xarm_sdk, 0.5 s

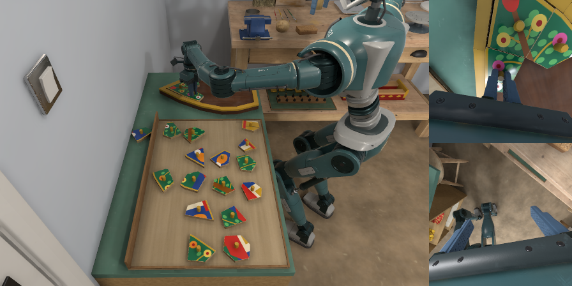R 356 -323 290, 0 0 -100, 0 -100 0, 110. L 552 326 47, 1 0 -100, 11 -99 0, 11. Base. Camera -256 1040 801, 49 -51 -71, -73 -69 0
right.set_servo_cartesian([355.9, -322.9, 290.0, -180.0, 0.0, 0.0])
right.set_gripper_position(850)
left.set_servo_cartesian([552.5, 326.1, 46.9, -179.9, -0.5, 6.3])
left.set_gripper_position(86)
base.move(0.0, 0.0, 0.0)

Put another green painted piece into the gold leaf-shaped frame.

left.set_servo_cartesian([552.8, 326.7, 46.7, -179.9, -0.5, 6.3])
left.set_gripper_position(217)
base.move(-0.1, 0.0, 0.0)
